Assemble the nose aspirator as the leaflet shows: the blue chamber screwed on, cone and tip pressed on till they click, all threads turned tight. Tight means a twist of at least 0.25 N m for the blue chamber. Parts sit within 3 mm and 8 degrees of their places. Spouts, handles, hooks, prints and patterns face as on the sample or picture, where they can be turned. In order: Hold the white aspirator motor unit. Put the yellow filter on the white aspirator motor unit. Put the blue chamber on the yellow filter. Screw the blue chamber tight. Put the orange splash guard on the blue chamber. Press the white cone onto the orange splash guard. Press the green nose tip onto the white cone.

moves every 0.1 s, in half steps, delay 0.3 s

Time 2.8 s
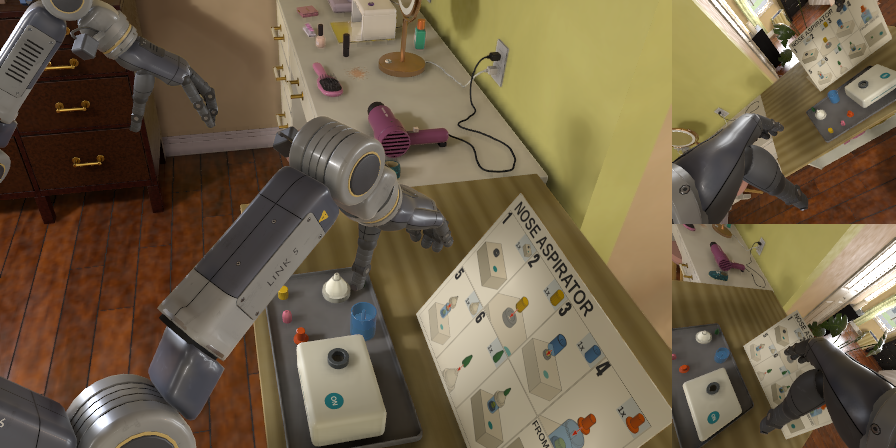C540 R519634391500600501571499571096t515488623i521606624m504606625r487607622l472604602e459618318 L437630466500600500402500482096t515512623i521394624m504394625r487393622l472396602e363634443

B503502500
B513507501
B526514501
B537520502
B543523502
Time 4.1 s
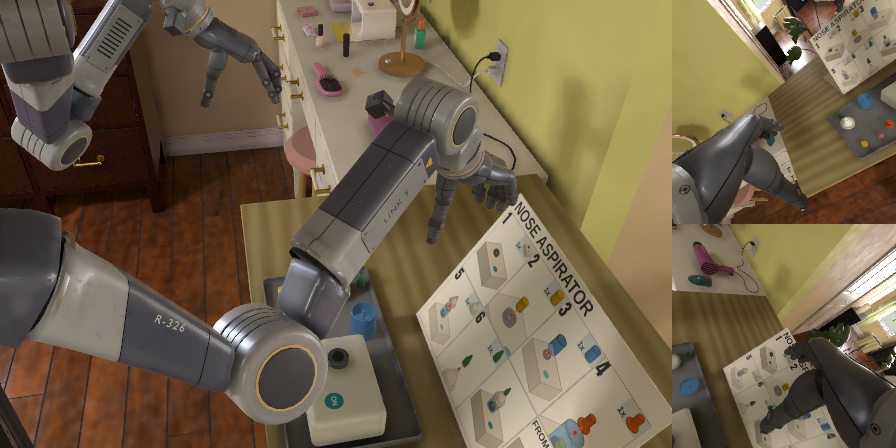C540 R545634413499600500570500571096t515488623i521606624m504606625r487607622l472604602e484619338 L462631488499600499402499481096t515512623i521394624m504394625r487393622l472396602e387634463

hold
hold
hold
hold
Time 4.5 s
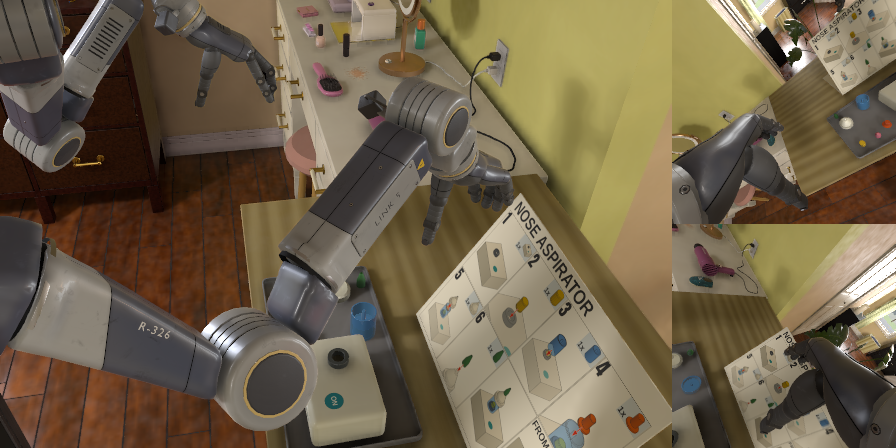C540 R543633411500600501570499571096t515488623i521606624m504606625r487607622l472604602e484619338 L460629486500600500402500481096t515512623i521394624m504394625r487393622l472396602e387634462

hold
hold
hold
Li498500500m500512501r500507501l500501500
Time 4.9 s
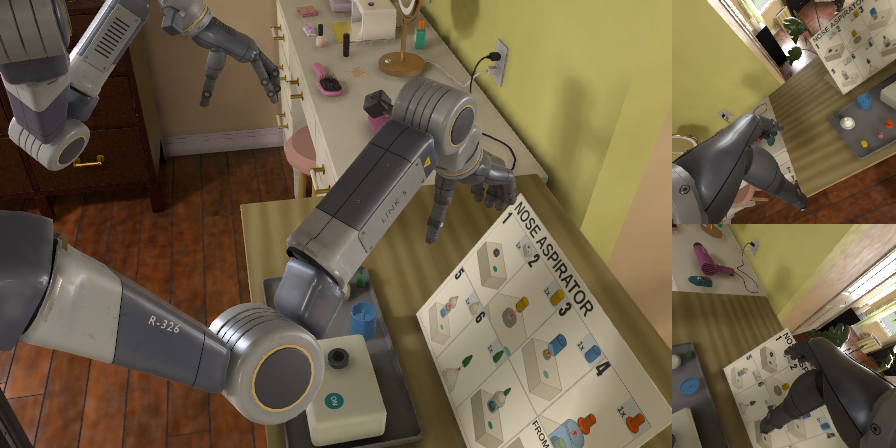C540 R544634413500600501570500571096t515488623i521606624m504606625r487607622l472604602e484619338 L461630487500600500402499481096t515512623i521394624m504394625r487393622l472396602e387634463

Li496500500m500543488r500533498l502518507
Li495500500m501559464r502562474l505549500
Lm502545454r502556453l507563475
Li498500500m502521464r503533451l505546453
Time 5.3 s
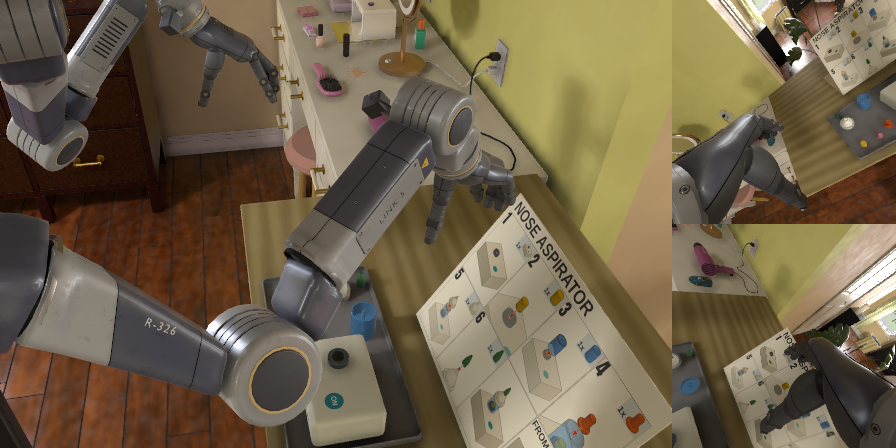C540 R544634412500600501570500571096t515488623i521606624m504606625r487607622l472604602e484618338 L461630487500600500402500481096t515512623i521394624m504396626r487394622l472396602e387634463

Lm501505484r502508471l503518460
Lm501502493l500501479
Lm500501495l501500496
R494504495504502500500t500507501i500493501m500492500r500493500l500495503 L501508494498500499500t500493501i499507501r500499496l501499496
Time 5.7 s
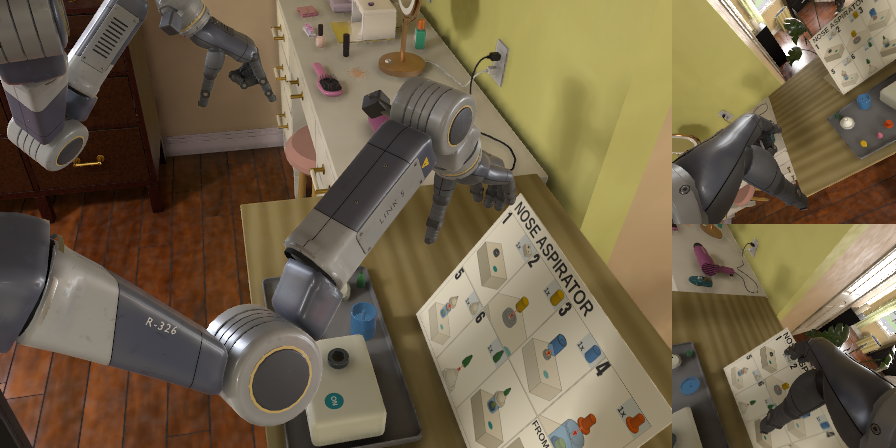C540 R544634412500600501570500571096t515488623i521606624m504606625r487607622l472604602e484619338 L461630487500600500402500481072t515512623i516396624m506455582r490459580l478461582e387634463

R482516486510506503500t500512501i500488501m500488500r500488500l500491505 L505528487490502497500t500488501i499511501e490506484
R472532476518512505500t500512501i500487501m500488500r500488500 L511550479481502497500t500487501i500512501l500499498e490514468
R463544472526516507500t500506501i500497500m500499500r500494500 L514570473477502497500t500487500i500513500
R458552467529518508500t500518501i500492501m500495500r500494500l501495502 L516584468473504495500t500487500i500513500
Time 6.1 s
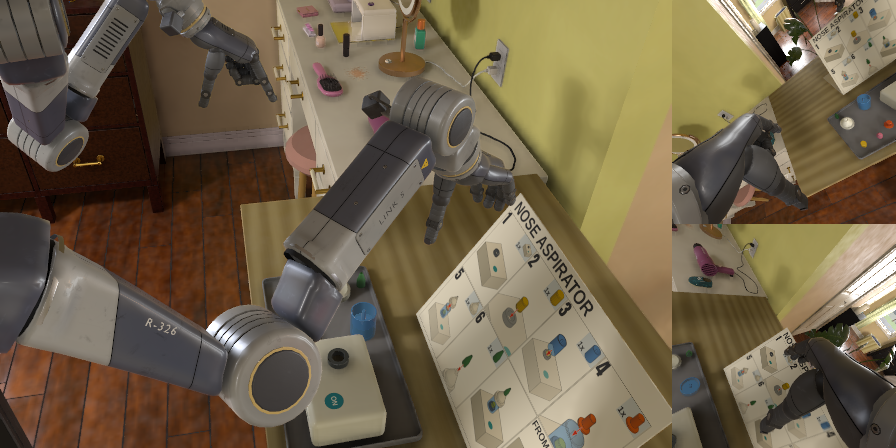C540 R543634412500600502571499571096t515489623i521604625m504605625r487605622l472604603e483619338 L461631487500600499402500481069t515511623i515396624m506457574r490461569l479462562e387635462

R456554467529518508500t500503500i500499500m500499500 L518588469471504496500t500487500i500513500
R456554467529518508500t501518500i500490501m500493500 L518588469471502496500t500487500i500513500e527526438
R456554468529520508500t500495499i500502499m500498500 L518590469471502494500t500489500i500512500e530522441
R456556468529520508500t500507499i500497500m500496500 L518590469471504494500t500491500i500511500e526514453
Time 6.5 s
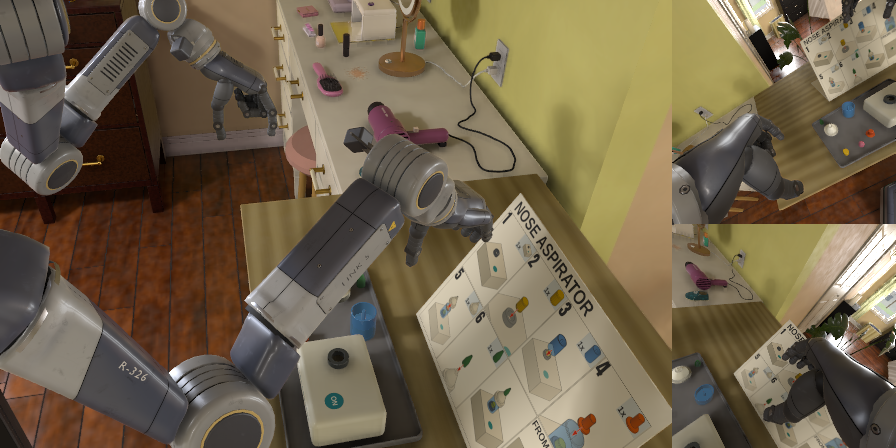C540 R536643407496598520578491562077t515503625i521593626m504596625r488594622l472595607e471632331 L465646481502598482401499484044t515494624i515414625m506457574r490460566l479461560e387640451

R456556468529518508500t499491499i500503499m500499500 L517588471471504496500t500492500i500505500e522508471
R457556469532518507500 L517590471472504497500t500498500i500503500
R456556471530518507500 L518590469473504495500t500497500
R456558471529518508500 L518590469471502494500t500498499i500504499
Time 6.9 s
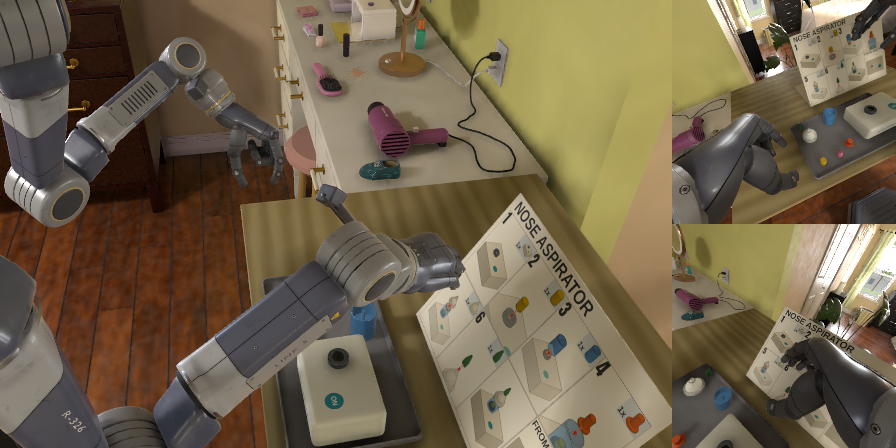C540 R526655401495591542587483546064t515510625i521589626m504590625r488590622l473592608e448643324 L469666473505591459401499486022t515480624i515428625m506457574r490460566l479461560e393644438

R456558471529518508500 L517590471471502496500t501487497i502514497m500499498r500500498l500500498
R455558470529518508500 L515582474475502496500t500497499i500504499m500499500r500500499l500500499
R456558471529518508500 L513566480479502496500t501488498i501510498m500500499r500500498l500500498
R460554473528518507500 L507546486486500497500t499506502i498492502m500500502r500500501l500500501
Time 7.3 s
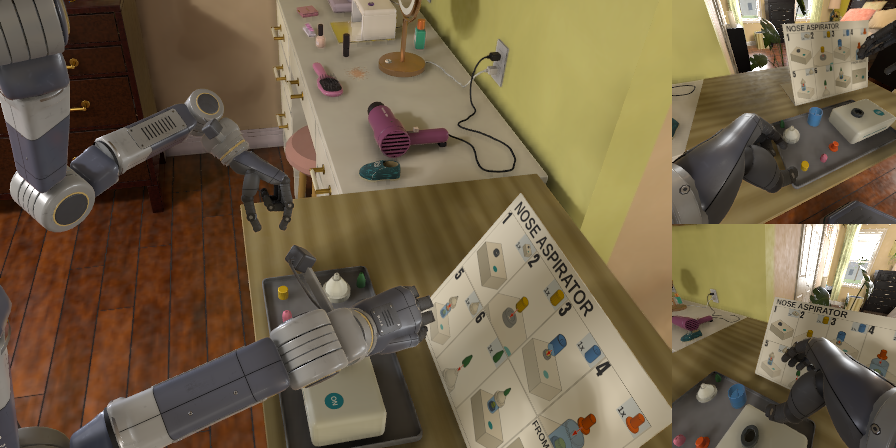C540 R516669395498576565594480527070t514505624i521590625m504589625r488590622l473592608e420646322 L474688465506578437401499490015t515475624i515432625m506457574r490460566l479461560e395644440

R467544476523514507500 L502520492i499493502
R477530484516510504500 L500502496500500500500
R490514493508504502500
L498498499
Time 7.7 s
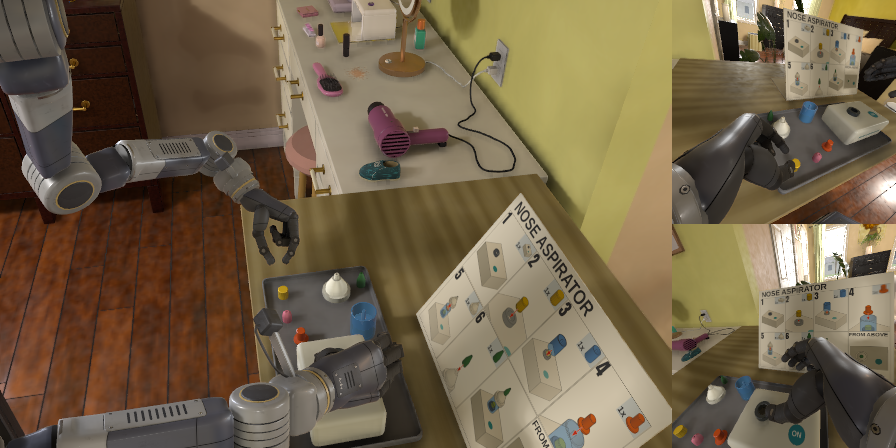C540 R508680390503562578598481511070t514504624i521590625m504589625r488590622l473592608e409644322 L477700461506568427400500491003t516467623i516440624m506457573r490460565l479461558e396643447

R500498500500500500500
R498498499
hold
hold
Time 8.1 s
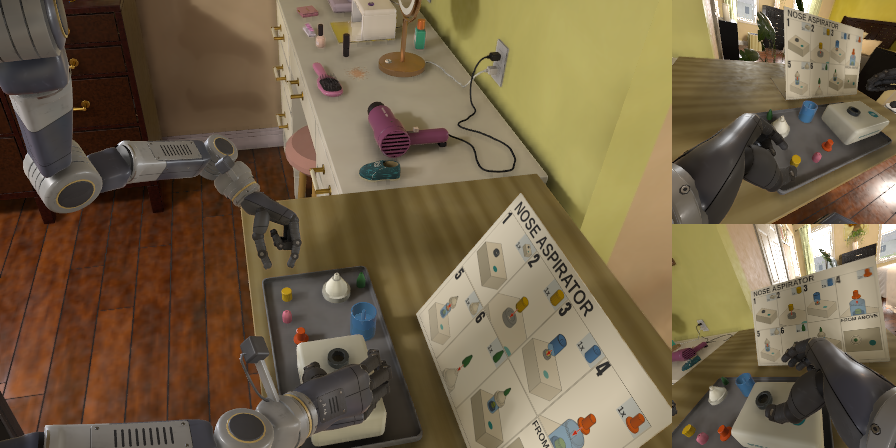C540 R506684389505557582598483505070t514504624i521590625m504589625r488590622l473592608e406643322 L477701461506568427400500491015t515475625i515432626m506456574r490460566l479461559e396643447

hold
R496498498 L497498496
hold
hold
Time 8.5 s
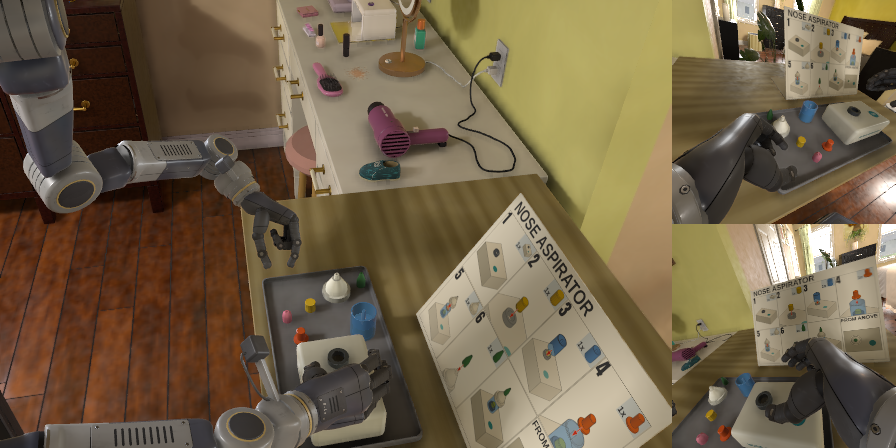C540 R506684389505557582598483505070t514504624i521590625m504589625r488590622l473592608e405643322 L477701461506568427400500491016t515475625i515432626m506456574r490460566l479461559e396643447

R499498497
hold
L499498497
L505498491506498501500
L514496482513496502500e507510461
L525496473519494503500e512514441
